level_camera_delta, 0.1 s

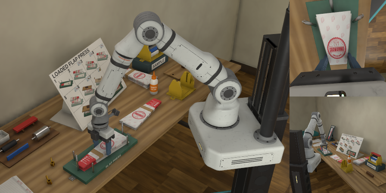R -177 1105 1218, 1 100 0, 78 -1 -62, 61. Base. Camera 1943, 0 57 82, 100 0 0

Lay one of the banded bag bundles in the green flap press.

R500506500500500501523
